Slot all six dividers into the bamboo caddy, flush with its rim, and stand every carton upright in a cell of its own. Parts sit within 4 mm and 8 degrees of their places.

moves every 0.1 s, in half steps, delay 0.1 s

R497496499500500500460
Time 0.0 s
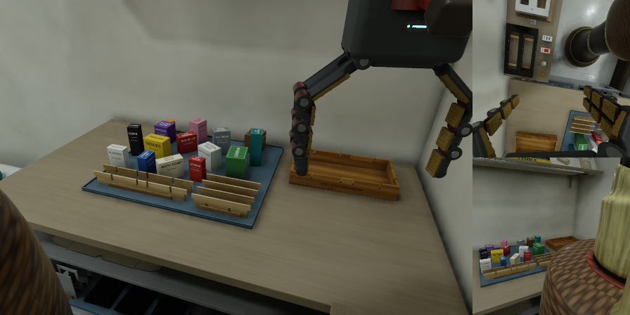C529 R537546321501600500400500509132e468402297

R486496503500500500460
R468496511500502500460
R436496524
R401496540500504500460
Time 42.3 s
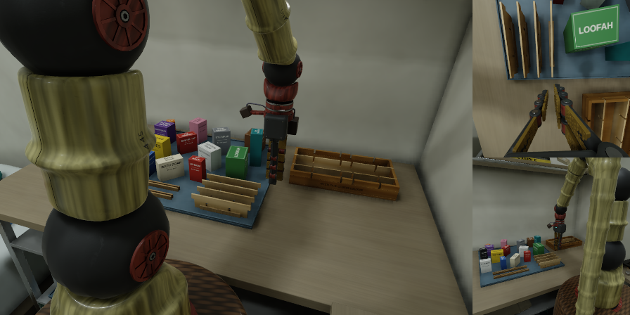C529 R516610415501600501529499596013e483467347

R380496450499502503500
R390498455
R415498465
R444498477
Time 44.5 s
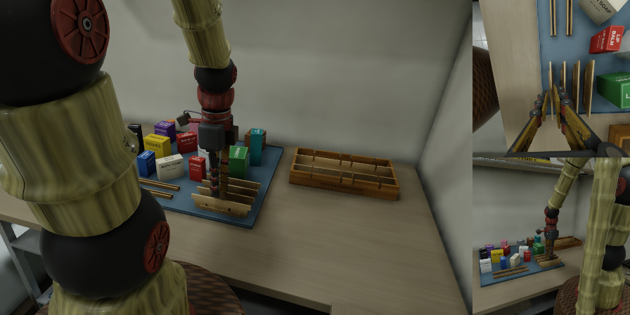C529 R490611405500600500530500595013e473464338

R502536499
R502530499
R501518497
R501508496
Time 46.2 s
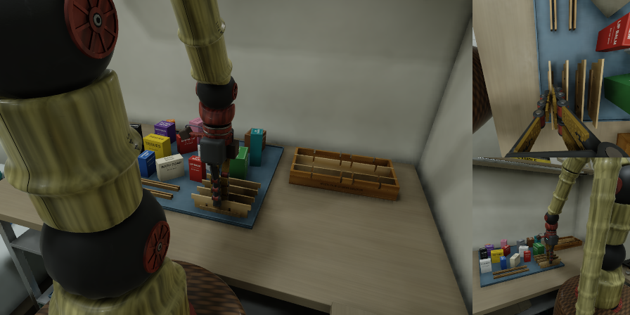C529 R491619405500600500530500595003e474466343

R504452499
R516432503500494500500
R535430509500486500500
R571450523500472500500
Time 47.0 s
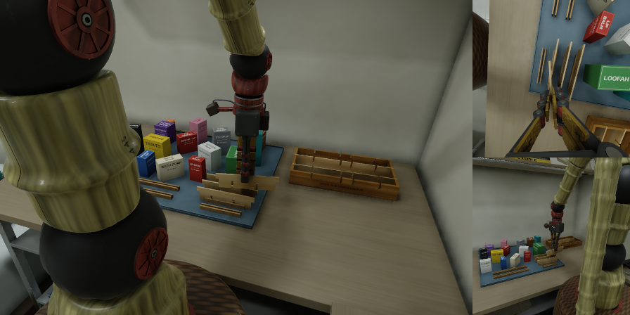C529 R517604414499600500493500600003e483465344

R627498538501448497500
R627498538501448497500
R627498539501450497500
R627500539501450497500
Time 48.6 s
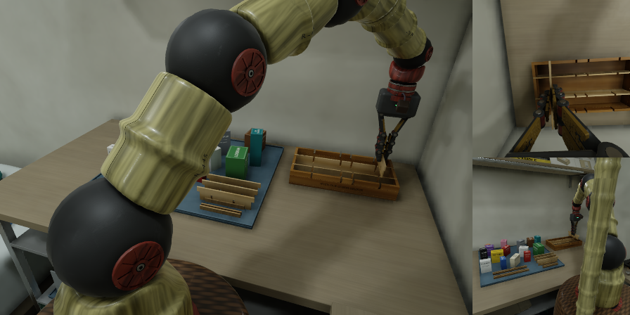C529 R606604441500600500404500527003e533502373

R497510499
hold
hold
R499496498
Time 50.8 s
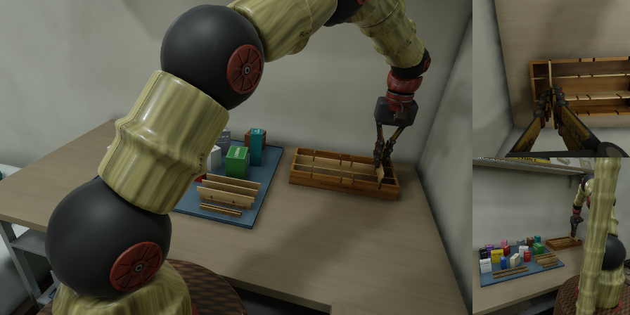C529 R605611441502600506404500527003e532501372

R496510495
R497502492
R499498496494500502500
R498498501491500503500
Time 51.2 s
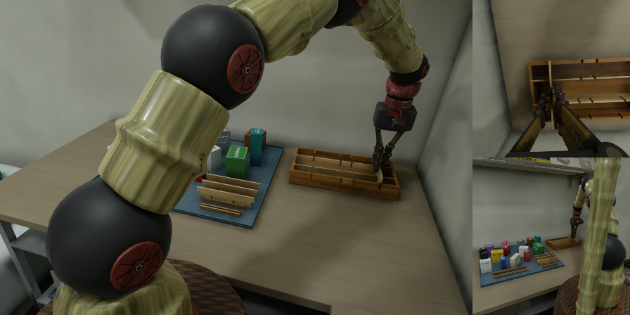C529 R605612441501600505404500527003e533502372

R499502503490500501500
R498504501
R497508499
R497516499
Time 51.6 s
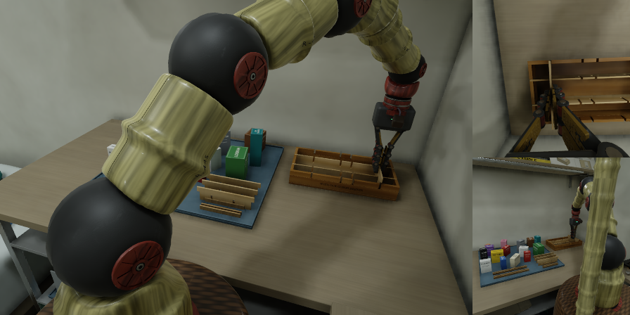C529 R606614441500600500404500527003e534505374

R497524499
R500520500
R497508499
hold
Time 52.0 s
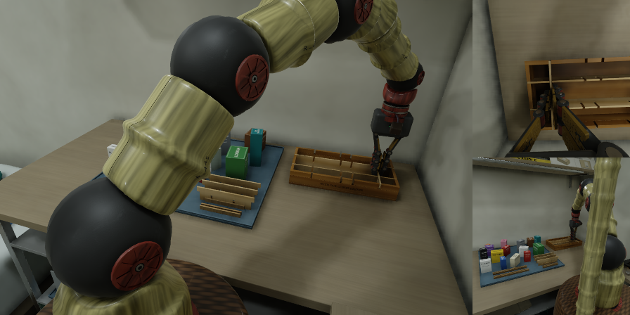C529 R606618441500600500404500527003e535507375

hold
R497498499500500500510
R497498499500500500507
hold
hold
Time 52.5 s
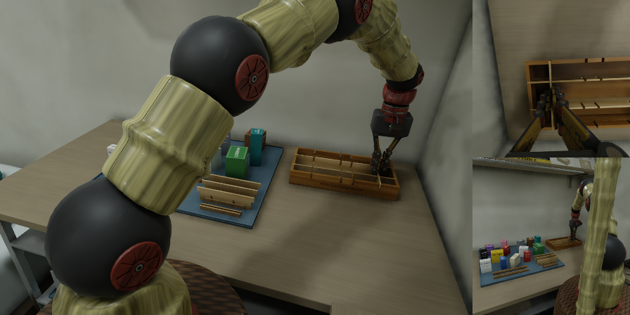C529 R606619441500600500404500527006e535508375

hold
hold
hold
hold
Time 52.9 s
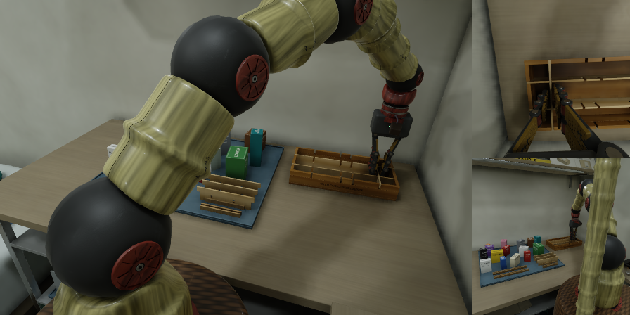C529 R605619441500600500404500527013e535508375

R497474497
R497454497
R497446499502500499500
R492460496501502502500
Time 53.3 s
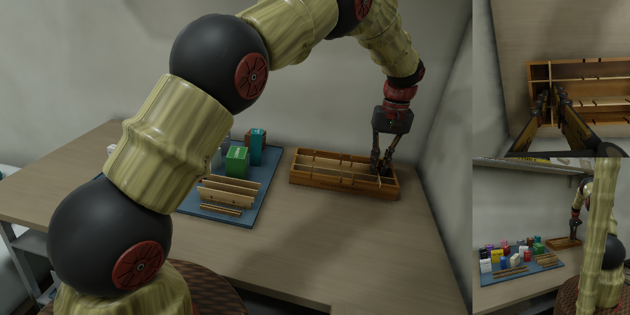C529 R605612441501600500404500527013e533504374

R467476490500514500500
R433490482500526500500
R394494472500540500500
R373494467500550500500
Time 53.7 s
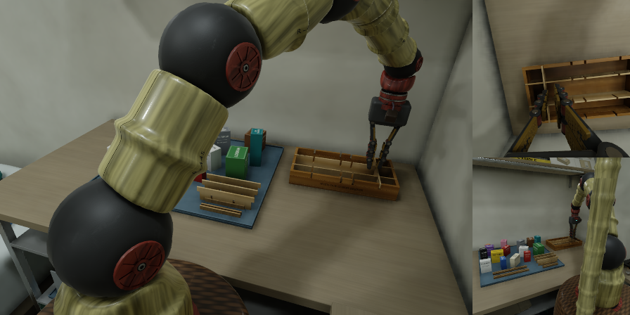C529 R596610439500600500408500539013e525495370

R365494463500554500500
R363496464499556503500
R363496464499556503500
R363498464499556503500
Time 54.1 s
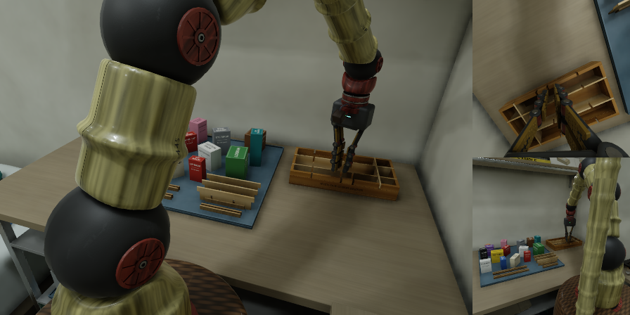C529 R565609431501600501434500575013e509481363

R363498464499556503500
R363496464499556503500
R363496464501556502500
R363496464501556502500
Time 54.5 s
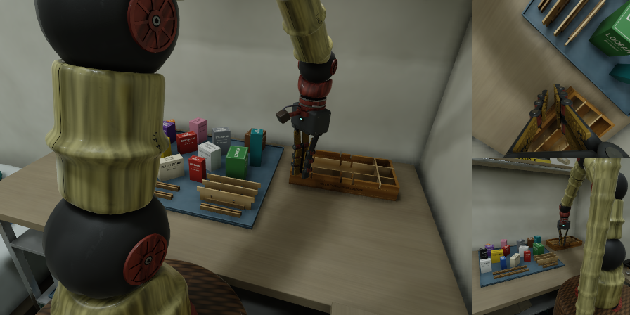C529 R536610424501600501469499595013e493472355

R363496464499556503500
R364496466499554503500
R369496468499552503500
R380498469499550503500
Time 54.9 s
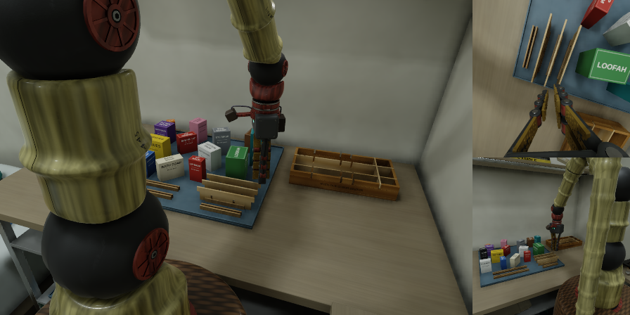C529 R508609416501600501508499600013e480467347

R405498475499540503500
R435496484501528502500
R468496492
hold
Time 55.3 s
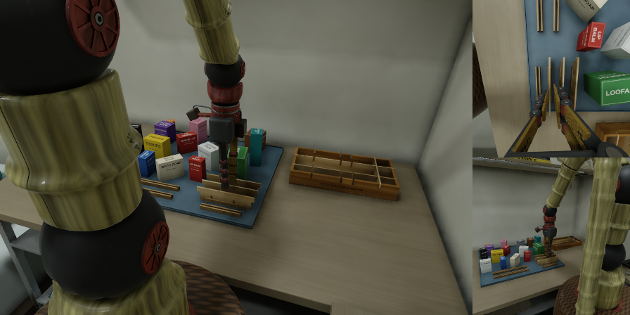C529 R493609413501600501530499596013e474465342

hold
hold
hold
hold
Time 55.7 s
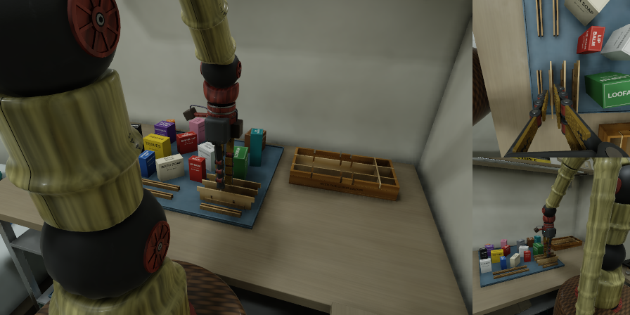C529 R493609413500600501529499596013e474465342

hold
hold
R502498499500502500500
R504498499
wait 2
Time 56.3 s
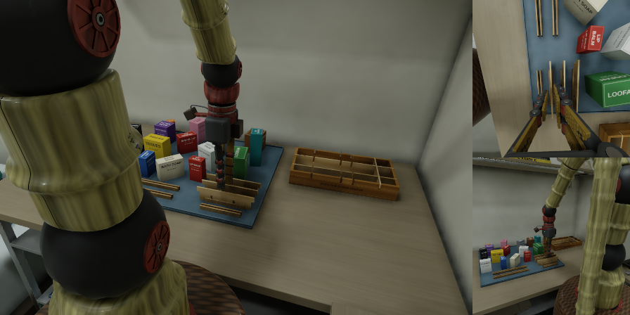C529 R493610413500600501530499595013e474465343

hold
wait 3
R499506498e505502515
R499516498e505504521
R499528498e508512529
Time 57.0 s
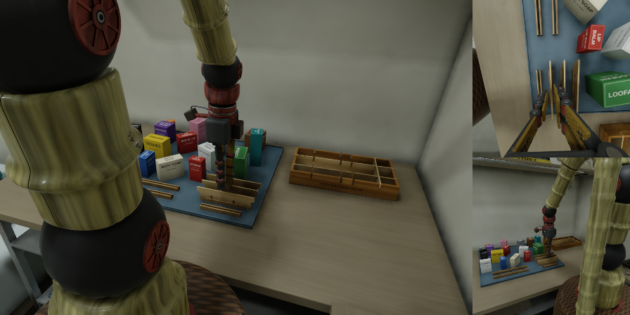C529 R493611413500600500530499595013e475465344

R499536498e508518531
R499532498e507516527
R501520497e506510519
R501508497e504506511
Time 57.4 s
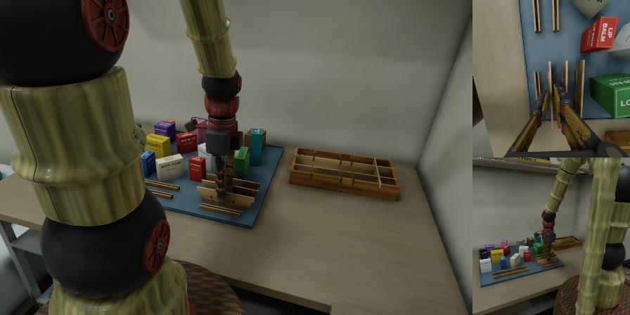C529 R493618413500600500530500595013e476468349

Re503504508
R499498498
R499498498500500500487
R501498497
hold
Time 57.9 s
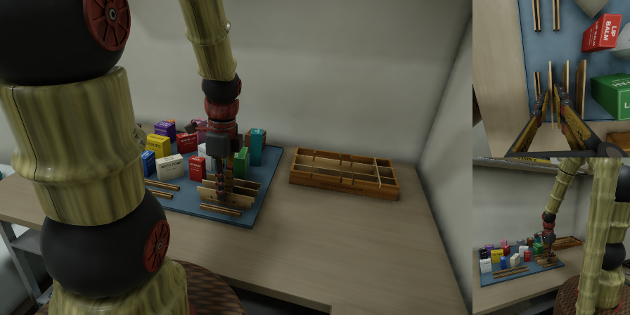C529 R493619413500600500530500595013e476468349

hold
hold
hold
hold
